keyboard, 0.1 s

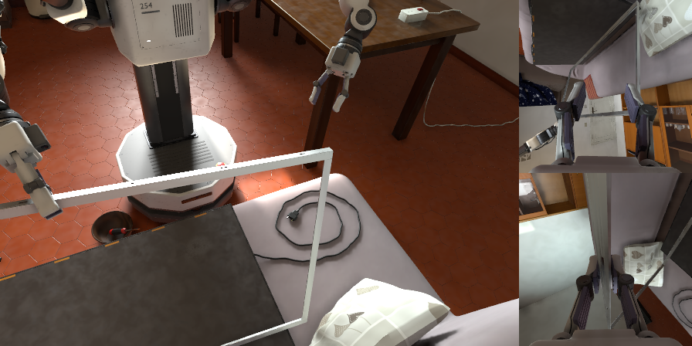R -297 468 344, 58 47 -67, -22 88 43, 13. L 204 539 757, -36 66 -65, 83 -10 -55, 53. Camera 1465, 5 73 68, 100 -7 0

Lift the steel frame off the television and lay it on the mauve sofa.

R> d8 r2 w3 i1 x7
